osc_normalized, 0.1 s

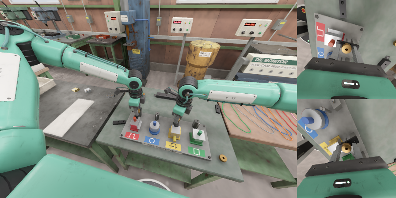R 485 -57 109, 0 0 -100, 94 -34 0, 40. L 486 172 109, -1 0 -100, 100 7 -1, 40. Base. Camera 136 20 558, 70 17 -69, 24 -97 0

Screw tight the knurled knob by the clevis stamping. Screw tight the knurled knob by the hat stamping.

[0.000, -0.002, -0.002, -0.001, 0.002, 0.005, 0.52, 0.000, 0.002, -0.004, 0.000, 0.000, 0.000, 0.52, 0.000, 0.000, 0.000]
